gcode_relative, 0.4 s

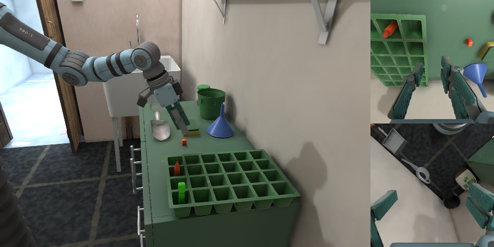R 553 -212 251, 0 0 -100, 0 100 0, 120. L 486 519 146, 31 29 -91, -69 72 0, 34. Camera 854 -14 472, -50 75 -44, 83 56 1

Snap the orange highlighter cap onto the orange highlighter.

T1 G91 G1 X0.0 Y0.1 Z0.0
T2 G91 G1 X-49.4 Y76.4 Z-9.7 A0.1 B-0.1 C1.0 S34.0
